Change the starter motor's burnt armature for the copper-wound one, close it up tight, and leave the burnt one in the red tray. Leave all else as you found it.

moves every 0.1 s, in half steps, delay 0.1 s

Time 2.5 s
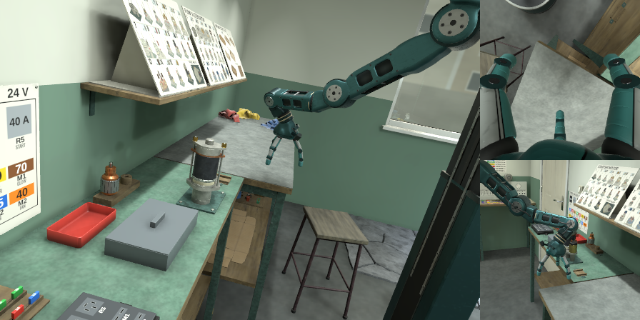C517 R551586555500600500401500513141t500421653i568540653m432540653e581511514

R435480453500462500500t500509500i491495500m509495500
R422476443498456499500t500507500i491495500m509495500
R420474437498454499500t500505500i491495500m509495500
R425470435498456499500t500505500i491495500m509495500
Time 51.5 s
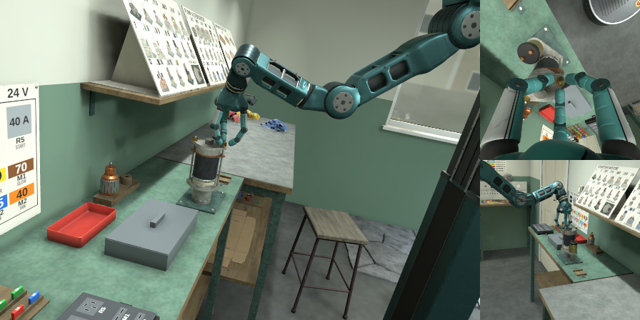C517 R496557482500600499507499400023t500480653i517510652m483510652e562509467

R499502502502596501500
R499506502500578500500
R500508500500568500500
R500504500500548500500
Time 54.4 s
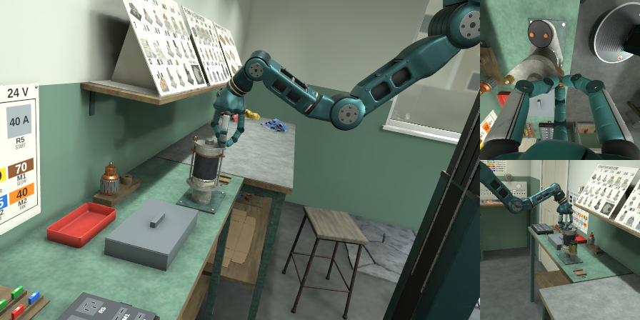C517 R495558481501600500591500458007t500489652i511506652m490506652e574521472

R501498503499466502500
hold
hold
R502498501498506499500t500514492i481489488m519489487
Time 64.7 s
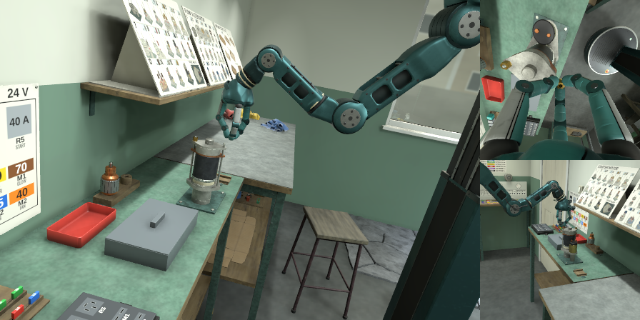C517 R500552484499600500592501460007t500489652i511506652m490506652e576523473

R534550521501554498500t500517490i478488485m522488485
R533564520500554500500t500515492i480489487m520489487
R533572520500554500500t500516491i479488486m521489486
R530572522501552498500i480489487m520489487
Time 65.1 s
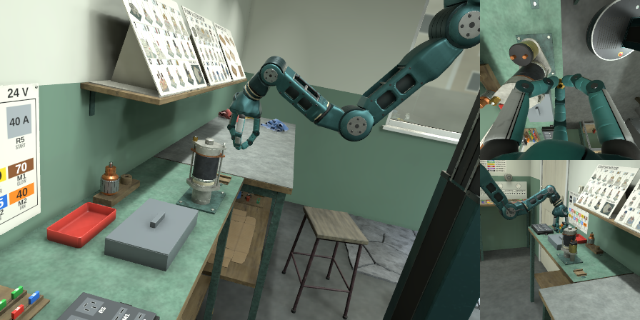C517 R509564489499600500566500425007t500489652i511506652m490506652e584528472

R525574522501552498500i480489487
R520576524500554500500i480489487
R518574523502554501500i479488486m521489486
R515570522502554501500t500518489i476487483m524487483
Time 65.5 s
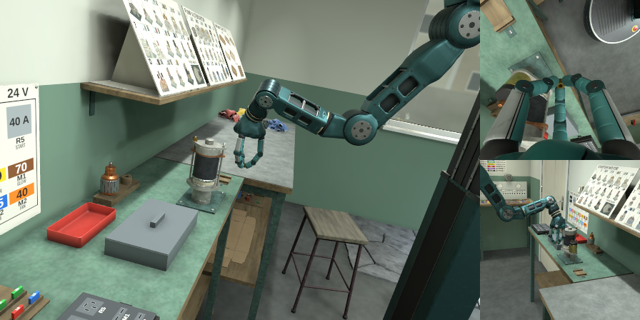C517 R514580494500600500532500405007t500489652i511506652m490506652e585529473

R515566520500554500500t500520488i474485481m526485481
R519562521500554500500t500522486i472484479m528485478
R521560522500552500500
R523560523500550500500
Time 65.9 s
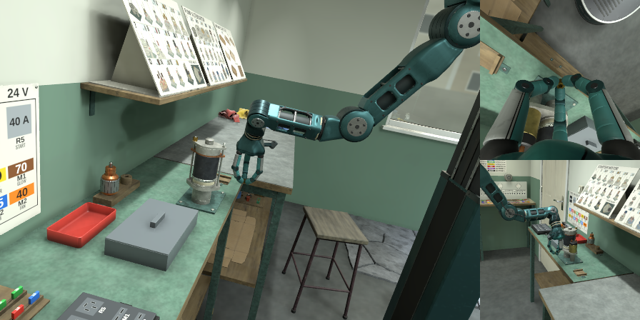C517 R517593498500600500497500400007t500489652i511506652m490506652e582527474

R520550519500540500500t500521487m527485479
R515536515500528500500
R507520509500516500500i473485480m527485480
Rt500515492i480489487m520489487
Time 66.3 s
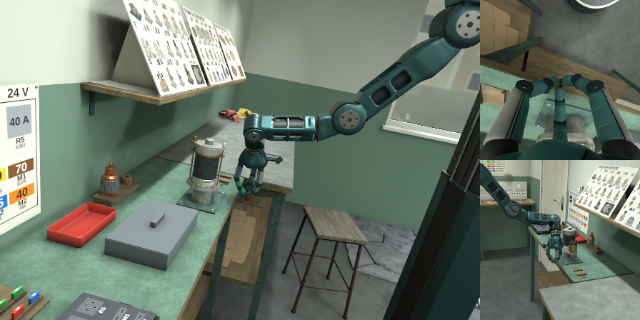C517 R522603502500600499468499405007t500489652i511506652m490506652e578524477

Ri480489487m520489487
hold
hold
B506500496
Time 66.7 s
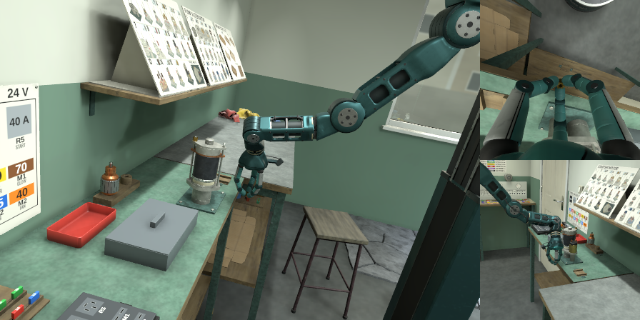C517 R522604503500600499465500406007t500489652i511506652m490506652e577523477

B520500487
B535499477
R492506503 B543499470
B541499472
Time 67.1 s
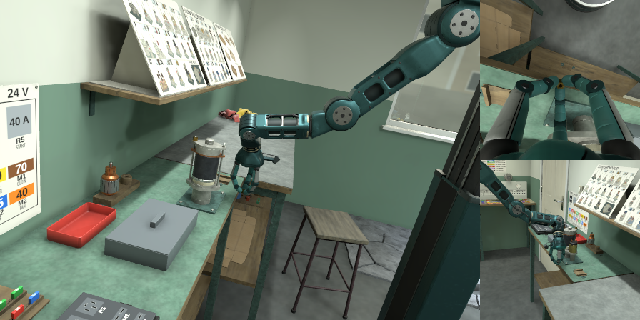C517 R515604509500600500462500408007t500489652i511506652m490506652e565523484

B529499479
B513499489
hold
hold
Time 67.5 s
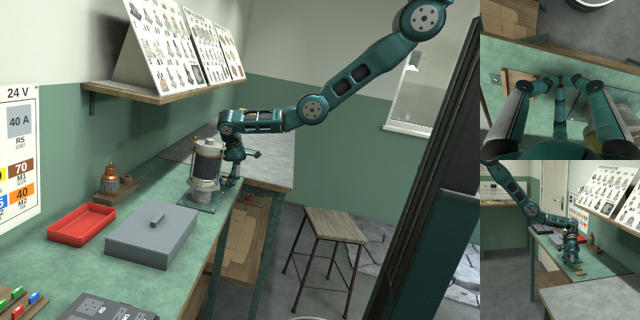C517 R505606519501600499457500410007t500489652i511506652m490506652e558523489

hold
hold
hold
hold
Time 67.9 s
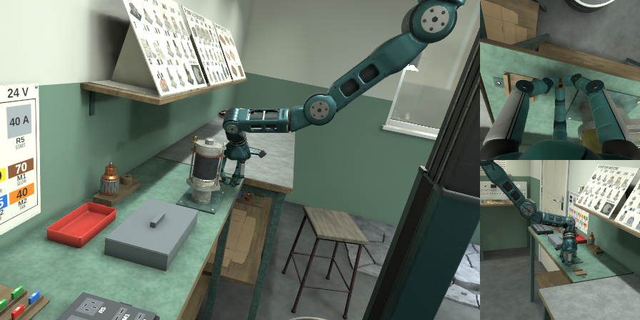C517 R507604518500600500457500410007t500489652i511506652m490506652e559523488

hold
hold
hold
R499504497 B500500500
